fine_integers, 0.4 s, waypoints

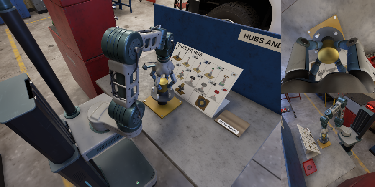R 427 -38 164, 0 0 -100, 93 36 0, 54, tips 0 -36 156, 36 0 156, 0 37 157, -36 0 157. Base. Camera -17 -520 742, 37 61 -70, 81 -58 -8
42659,-3752,16444,-17779,-25893,-61,5362,0,-3582,15553,3635,0,15621,0,3679,15683,-3617,0,15658,0,0,0

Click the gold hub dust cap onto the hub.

42707,-3744,16735,-17814,-25827,-39,6690,0,-4456,15640,4487,0,15663,0,4591,15719,-4506,0,15708,-3,0,-8
